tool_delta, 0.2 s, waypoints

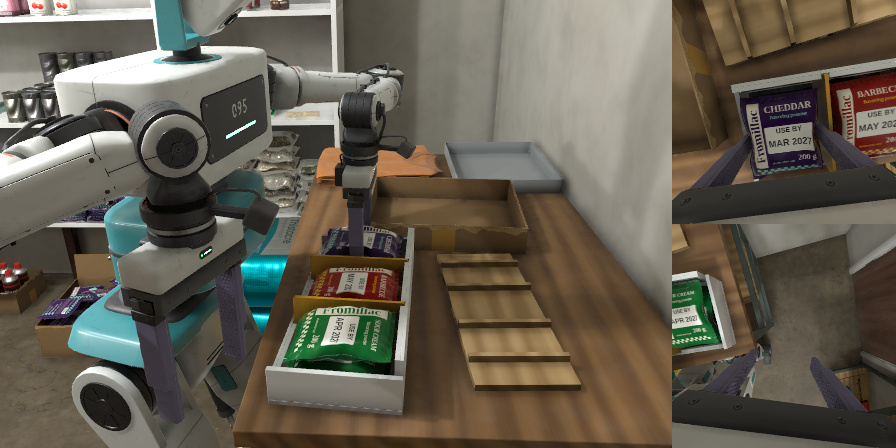R -150 392 497, 0 100 0, -44 0 -90, 97. L 34 485 996, 0 100 0, -16 0 -99, 116. Base. Camera 560, -1 40 91, 100 3 0

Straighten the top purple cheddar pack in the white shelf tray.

R500500500 L500500500500500500476 B500500500
